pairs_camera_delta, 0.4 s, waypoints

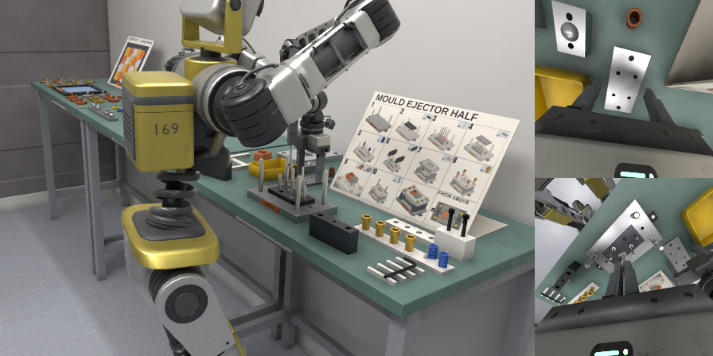R 60 -96 1292, -4 95 31, -9 -31 94, 5. L 120 -14 1505, -3 95 32, 56 28 -78, 74. Base. Camera 488, 4 -95 -32

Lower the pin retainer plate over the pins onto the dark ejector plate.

R: position x=-21 y=+57 z=+22 rotation rx=+0.3 ry=+0.0 rz=+0.1 grip=-5 | L: position x=+0 y=+0 z=+0 | base forward=+0 left=+0 turn_left=+0.0
